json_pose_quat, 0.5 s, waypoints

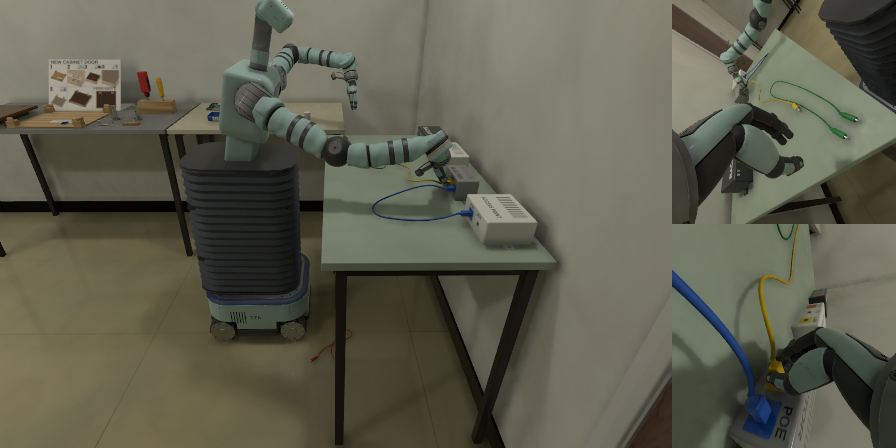R 713 -296 838, 51 2 -86, -1 100 2, 10, tips 17 29 104, 20 52 106, 6 52 106. L 440 348 940, 10 1 -99, -15 99 -1, 26, tips 13 -20 104, 20 -59 106, 6 -59 105. Base. Camera 327 -1455 1343, 2 87 -50, 100 -2 0
{"right": {"position": [0.713, -0.296, 0.838], "rotation": [0.262, -0.001, 0.965, 0.010], "gripper": 0.010, "thumb": [0.017, 0.029, 0.104], "index": [0.020, 0.052, 0.106], "middle": [0.006, 0.052, 0.106]}, "left": {"position": [0.440, 0.348, 0.940], "rotation": [0.052, -0.074, 0.996, 0.000], "gripper": 0.026, "thumb": [0.013, -0.020, 0.104], "index": [0.020, -0.059, 0.106], "middle": [0.006, -0.059, 0.105]}, "base": [0.000, 0.000, 0.000]}

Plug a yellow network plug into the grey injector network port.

{"right": {"position": [0.713, -0.297, 0.838], "rotation": [0.262, 0.000, 0.965, 0.011], "gripper": 0.018, "thumb": [0.017, 0.024, 0.104], "index": [0.020, 0.058, 0.106], "middle": [0.006, 0.057, 0.106]}, "left": {"thumb": [0.013, -0.019, 0.105]}}
